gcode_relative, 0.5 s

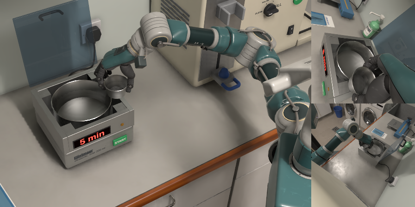R 544 -307 199, -1 1 -100, 100 4 -1, 52, tips 16 14 124, 21 81 125, 4 82 125, -12 75 122, -28 76 110. Camera 224 707 1173, 14 -70 -70, -97 -23 3

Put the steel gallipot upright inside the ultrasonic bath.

G91 G1 X81.4 Y22.0 Z-6.6 A0.0 B0.0 C0.0 S37.6
M100 (thumb) -1.7 -0.4 -0.1
